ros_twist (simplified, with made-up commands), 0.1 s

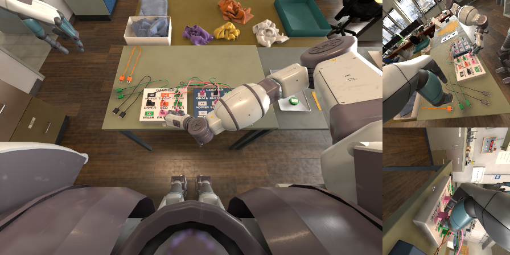R 423 80 75, 80 1 -60, -3 100 -1, 8, tips 20 38 153, 23 77 155, 9 56 78. L 554 462 352, 0 1 -100, -26 96 1, 19, tips 21 -31 153, 22 -86 155, 9 -55 93. Base. Head 0 69. Camera 91 0 697, 36 0 -93, 0 -100 0

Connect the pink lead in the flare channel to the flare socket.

right_twist: {linear: {x: 0.000, y: 0.000, z: 0.000}, angular: {x: 0.00, y: 0.00, z: 0.00}}
right_gripper: {position: 0.000}
right_thumb: {thumb_x: 0.000, thumb_y: 0.000, thumb_z: 0.000}
right_index: {index_x: 0.000, index_y: 0.000, index_z: 0.000}
right_middle: {middle_x: 0.000, middle_y: 0.000, middle_z: 0.000}
left_twist: {linear: {x: 0.000, y: 0.000, z: 0.000}, angular: {x: 0.00, y: 0.00, z: 0.00}}
left_gripper: {position: 0.020}
left_thumb: {thumb_x: 0.000, thumb_y: 0.000, thumb_z: 0.000}
left_index: {index_x: 0.000, index_y: 0.000, index_z: 0.000}
left_middle: {middle_x: 0.000, middle_y: 0.000, middle_z: 0.000}
cmd_vel: {linear: {x: 0.000, y: 0.000}, angular: {z: 0.00}}
head: {pan: 0.00, tilt: 0.00}
